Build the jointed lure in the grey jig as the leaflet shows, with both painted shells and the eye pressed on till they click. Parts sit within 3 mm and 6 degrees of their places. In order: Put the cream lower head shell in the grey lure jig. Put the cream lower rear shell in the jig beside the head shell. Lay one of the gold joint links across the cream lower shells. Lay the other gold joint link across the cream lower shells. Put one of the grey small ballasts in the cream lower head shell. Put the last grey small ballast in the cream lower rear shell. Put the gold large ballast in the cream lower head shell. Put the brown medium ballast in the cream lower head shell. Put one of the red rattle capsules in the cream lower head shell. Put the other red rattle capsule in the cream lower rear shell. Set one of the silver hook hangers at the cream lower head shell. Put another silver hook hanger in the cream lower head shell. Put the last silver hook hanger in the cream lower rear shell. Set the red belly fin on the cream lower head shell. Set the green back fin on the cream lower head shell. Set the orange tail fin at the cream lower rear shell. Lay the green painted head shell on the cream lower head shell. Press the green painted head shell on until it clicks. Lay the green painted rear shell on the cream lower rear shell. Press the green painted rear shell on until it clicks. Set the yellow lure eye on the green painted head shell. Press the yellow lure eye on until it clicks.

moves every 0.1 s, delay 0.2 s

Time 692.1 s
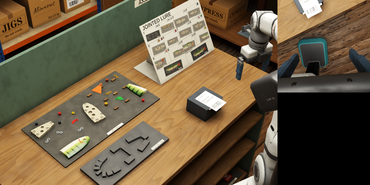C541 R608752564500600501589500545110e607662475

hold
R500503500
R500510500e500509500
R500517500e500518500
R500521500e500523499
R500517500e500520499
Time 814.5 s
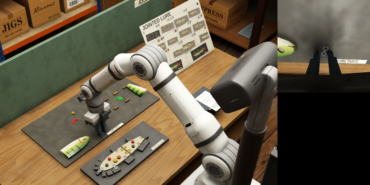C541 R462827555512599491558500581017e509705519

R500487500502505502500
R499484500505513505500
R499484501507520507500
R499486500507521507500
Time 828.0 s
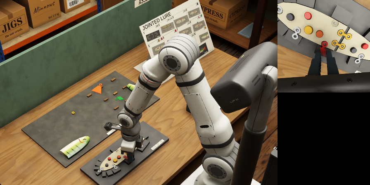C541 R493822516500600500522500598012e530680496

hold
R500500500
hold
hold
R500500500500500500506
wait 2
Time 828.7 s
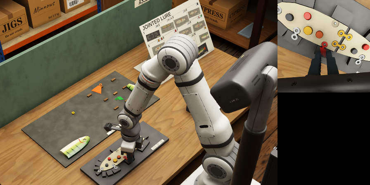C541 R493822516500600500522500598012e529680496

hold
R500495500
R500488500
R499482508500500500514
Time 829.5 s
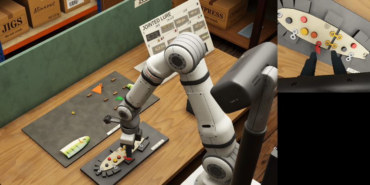C541 R492814525500600500520500598032e535678496

R491496574500490500500
R491498575500490500500
R490499574500490500500
R490500574501490500500
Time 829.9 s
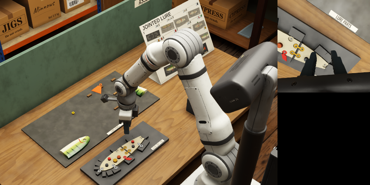C541 R488812554500600499507501600032e533684510

R491501574501490500500
R491503574501490500500
R490505574500490500500
R490509569500492500500
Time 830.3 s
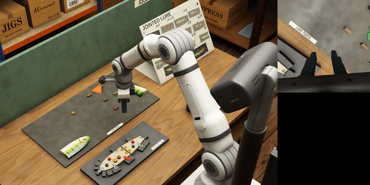C541 R484812585500600499493501600032e529695527

R492513559501495501500
R494515543501497501500
R496515524
R498512510501500500500
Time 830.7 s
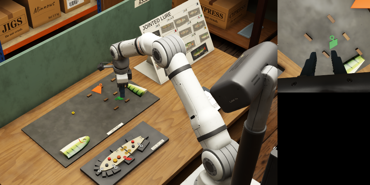C541 R481816609500600499484501599032e526711542

R499506503
hold
hold
hold
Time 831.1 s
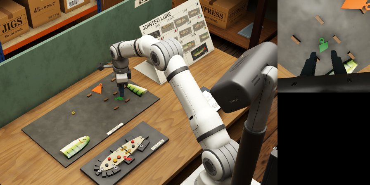C541 R480820612500600500484500599032e525715544

R500504500
R499508500500499500500
R499511500
R500510500
R501511500
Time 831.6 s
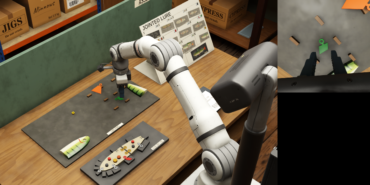C541 R480822612500600500483500599032e524716544

R500512500
R500511500
R500507500
hold
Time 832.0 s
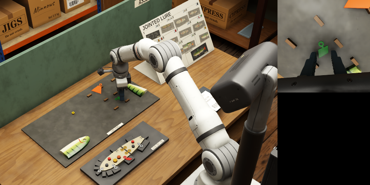C541 R480827612500600500483500599032e523718546

R500501500
R500501500500500500488
hold
hold
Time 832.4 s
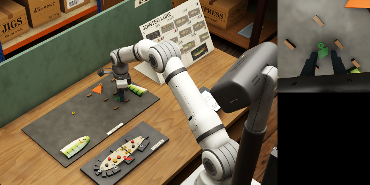C541 R480828612500600500483500599029e523719546

hold
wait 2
R500494499
R500485497500499500500
R499473489500495500500
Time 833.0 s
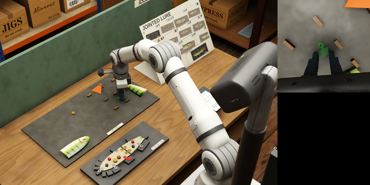C541 R480827612500600500484500599022e523718546

R499467477500489500500
R498471460500476500500
R497479448499463500500
R496487441499455500500
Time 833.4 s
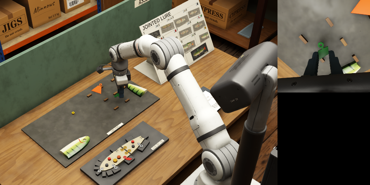C541 R480816603500600500467499594022e525707538

R495492439499453500500
R496496438500453500500
R496498439500454500500
R496499439499454500500
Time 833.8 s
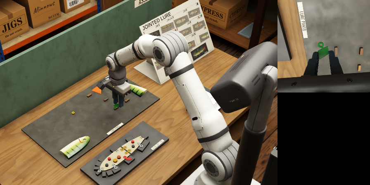C541 R478812578500600500416500555022e526694523

R496501439499453500500
R496503439499453500500
R496504440499456500500
R496507445499468500500
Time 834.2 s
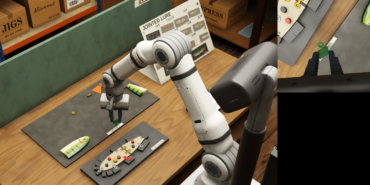C541 R476812553500600500400500491022e526687510

R497510453499480500500
R498512468499491500500
R499511483
R500508494
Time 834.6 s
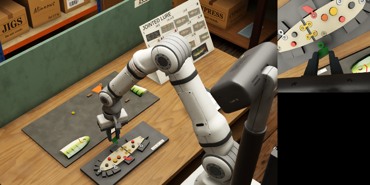C541 R475816534500600500409500458022e525684502

hold
hold
hold
R500505500
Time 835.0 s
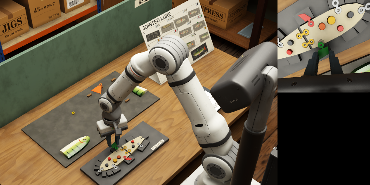C541 R475818532500600500409500459022e523685502

R500510499
R500510499
R499505500
R500503500
R500503500
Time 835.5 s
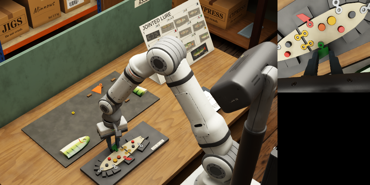C541 R475821532500600499409500459022e521687503

R500503500
hold
hold
hold
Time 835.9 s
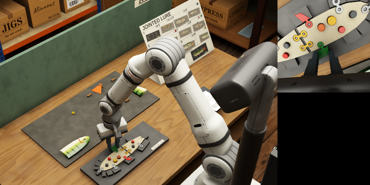C541 R475823532500600499409500459022e521687504

R500500500501500500506
hold
R500500500500500500500
hold
R501496500
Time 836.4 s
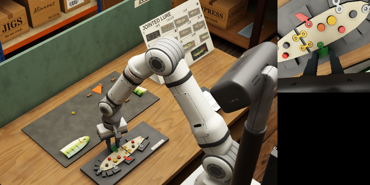C541 R475823532500600500409500459028e521687504

R501488500
R498482508500501500540
R494479521500502500540
R489481538501507500533
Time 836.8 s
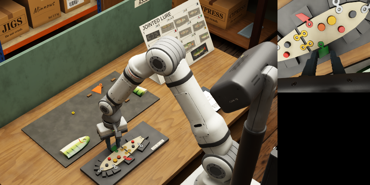C541 R475820532500600500409500459033e523685503

R485485554501515501500
R483491565502520501500
R481495570502522500500
R481497570502523500500
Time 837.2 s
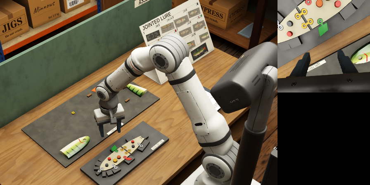C541 R470812550499600501404500472069e523689511

R481499570502524500500
R481500571503524500500
R481501571503523500500
R481502570503522500500
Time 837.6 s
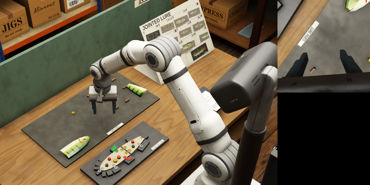C541 R462811578500600503400500505070e517702525

R482503568502522499500
R483506562502519499500
R485509553502512500500
R488510541502506500500
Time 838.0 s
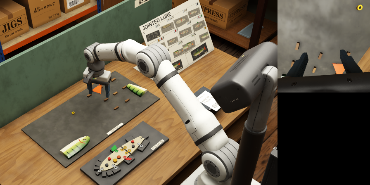C541 R454812607503600505407501536070e511725540

R492511526
R496511514
R498506505
hold
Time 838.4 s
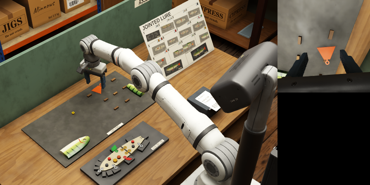C541 R450817622504600506410501544070e508746548

hold
hold
R500506500498500502500
R500512499496500503500
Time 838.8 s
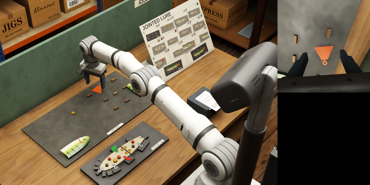C541 R450818622503600506410500543070e508747548

R500516499496500503500
R499514499496500502500
R499513499
R500514500
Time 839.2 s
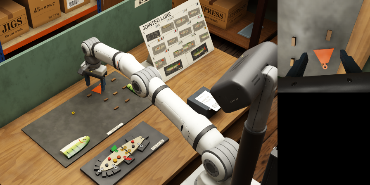C541 R450822622500600502410499544070e508752550

R500511500
R500507500
R500503500
hold
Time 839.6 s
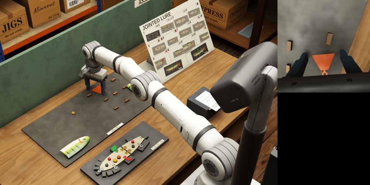C541 R450827622500600500410500544070e508756550

hold
R501500500500500500481
hold
hold
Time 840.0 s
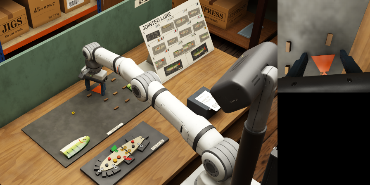C541 R450828622500600500410499544070e508756550

R500500500
hold
hold
hold
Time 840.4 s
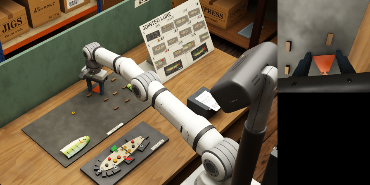C541 R450828622500600500410499544053e508756550

hold
R500493500
R501484498
R506473492500505501500
R513469484499513501500
R519472477498526501500
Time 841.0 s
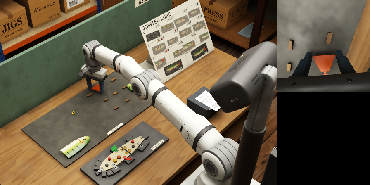C541 R450823621499600500411499546053e509748549

R523481472497537502500
R524488470497543503500
R524491470497545503500
R522495471498545503500
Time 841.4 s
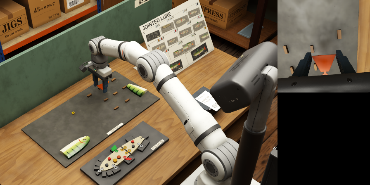C541 R459814611495600498442499581053e516722543

R521497472498545504500
R522497472499545504500
R523498473500545504500
R523499473501545503500
